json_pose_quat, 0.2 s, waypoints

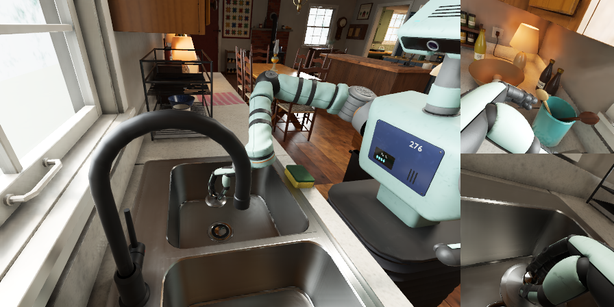R 567 -133 894, 26 22 -94, 65 -76 0, 13, tips 13 26 105, 20 53 105, 6 51 106. L 471 385 1223, 89 -2 -46, 3 -99 11, 81, tips 13 10 103, 18 -89 104, 3 -89 105. Camera 645 400 1355, -18 -85 -50, -98 19 4
{"right": {"position": [0.567, -0.133, 0.894], "rotation": [0.061, -0.925, -0.339, -0.163], "gripper": 0.013, "thumb": [0.013, 0.026, 0.105], "index": [0.020, 0.053, 0.105], "middle": [0.006, 0.051, 0.106]}, "left": {"position": [0.471, 0.385, 1.223], "rotation": [0.039, 0.853, 0.043, 0.518], "gripper": 0.081, "thumb": [0.013, 0.010, 0.103], "index": [0.018, -0.089, 0.104], "middle": [0.003, -0.089, 0.105]}}

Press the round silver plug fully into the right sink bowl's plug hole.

{"right": {"position": [0.556, -0.127, 0.858], "rotation": [0.062, -0.925, -0.339, -0.161], "gripper": 0.000, "thumb": [0.014, 0.037, 0.102], "index": [0.019, 0.048, 0.104], "middle": [0.005, 0.046, 0.104]}, "left": {"position": [0.472, 0.385, 1.223]}}
